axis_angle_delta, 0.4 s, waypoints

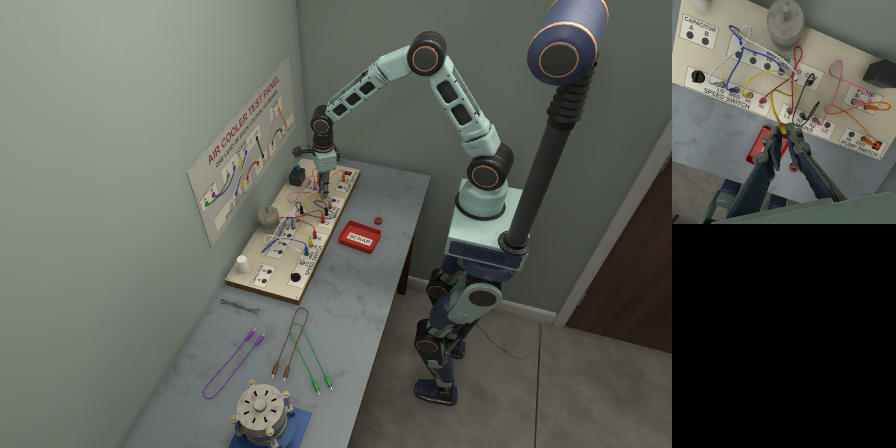R 529 25 191, 3 2 -100, 59 -81 0, 11. Base. Camera 92 1110 1245, 24 -65 -72, -95 -32 -2

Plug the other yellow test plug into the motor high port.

position: 4.8 5.3 -2.0; rotation: 0.34 -0.64 -0.69 26.1; gripper: 0.0
base: 0.0 0.0 0.0
